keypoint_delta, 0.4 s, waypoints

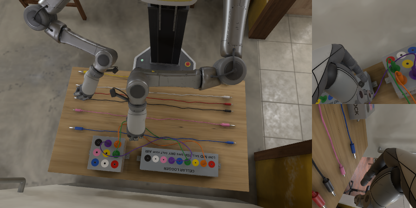R -369 949 370, -75 66 7, -8 0 -100, 10, tips 15 32 134, 17 70 135, 7 47 80, -11 43 71. L -102 864 166, -13 99 -3, -5 3 100, 9, tips 16 -33 134, 16 -69 136, 7 -47 80, -11 -43 72. Base. Camera 1045, -1 95 31, 100 1 0

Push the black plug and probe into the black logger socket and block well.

R501507500499500496500499505t500501500i500499500m500500500r500500500 L568501528554501498552501507t500500500i500499500m500500500r500500500 B500501500
